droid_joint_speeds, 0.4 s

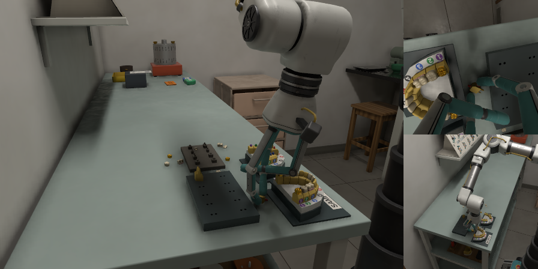R joints 104 -1 -125 96 -88 61 -50, 418 88 13, 14 -10 -99, 80 -58 17, 47, tips 0 53 154, 16 9 200, -15 9 200. Torso joints 402. Base. Camera 606 518 311, -15 -92 -36, -99 16 -1

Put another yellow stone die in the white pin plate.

[-0.01, 0.00, 0.00, 0.00, 0.00, 0.00, 0.02, 0.73, 0.000, 0.000, 0.000, 0.000, 0.000, 0.000, 0.000, 0.000, 0.000, 0.000, 0.000, 0.000, 0.000]
